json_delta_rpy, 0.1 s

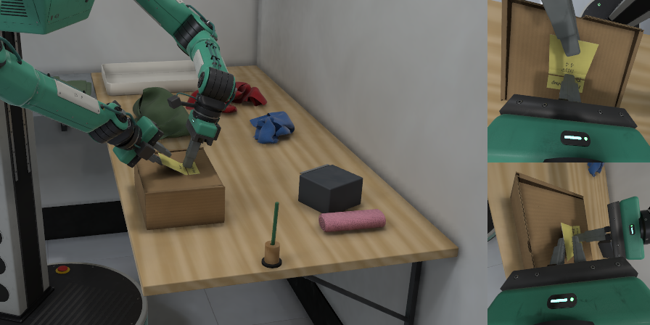R 433 -149 894, 33 72 -61, 60 34 73, 16. L 484 -109 869, -30 -16 -94, -50 87 1, 0. Base. Camera 1021 -1601 1523, -24 89 -38, 96 26 2

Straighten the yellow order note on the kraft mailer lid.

{"right": {"position": {"x": -8.7, "y": -4.2, "z": 10.5}, "grip": 0.21}}
